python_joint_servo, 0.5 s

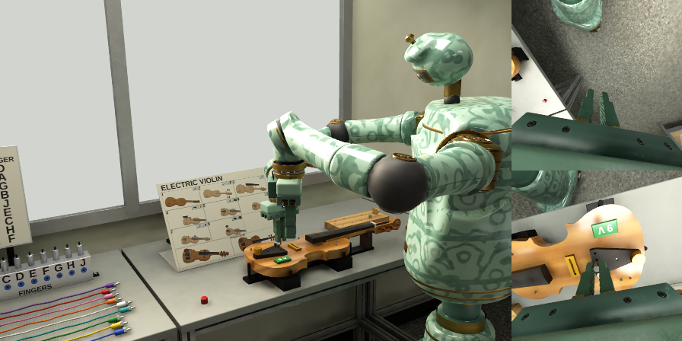R joints 90 28 -104 85 -119 88 -98, 510 -145 123, -1 0 -100, 76 65 -1, 10. L joints 104 63 -87 114 140 -122 98, 420 300 314, -1 0 -100, -7 100 0, 13. Torso joints 370. Base. Camera 292 1284 684, 19 -95 -23, -98 -19 -3
right.servo_j([1.572, 0.490, -1.810, 1.487, -2.079, 1.532, -1.713])
right.gripper.move(0.010)
left.servo_j([1.821, 1.093, -1.521, 1.986, 2.448, -2.125, 1.707])
left.gripper.move(0.013)
torso.move(0.370)
base.move(0.000, 0.000, 0.000)

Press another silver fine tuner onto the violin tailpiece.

right.servo_j([1.562, 0.494, -1.811, 1.484, -2.083, 1.520, -1.713])
right.gripper.move(0.000)
